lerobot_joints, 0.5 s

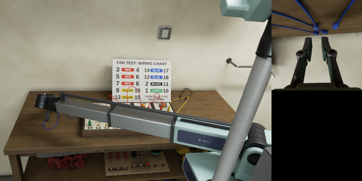R joints -61 84 272 272 -54 -73 -95, 719 830 59, 79 -18 -58, 22 98 0, 20. Torso joints 647. Base. Camera -560 622 884, 85 -18 -49, -16 -98 9
{"j1.pos": -60.7, "j2.pos": 84.0, "j3.pos": 272.0, "j4.pos": 272.2, "j5.pos": -54.4, "j6.pos": -73.1, "j7.pos": -94.9, "grip.pos": 21, "t1.pos": 646.9, "forward.pos": 0.0, "left.pos": 0.0, "turn_left.pos": 0.0}

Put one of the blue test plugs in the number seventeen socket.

{"j1.pos": -57.8, "j2.pos": 82.0, "j3.pos": 276.6, "j4.pos": 276.8, "j5.pos": -54.5, "j6.pos": -67.2, "j7.pos": -96.7, "grip.pos": 21, "t1.pos": 646.9, "forward.pos": 0.0, "left.pos": 0.0, "turn_left.pos": 0.0}
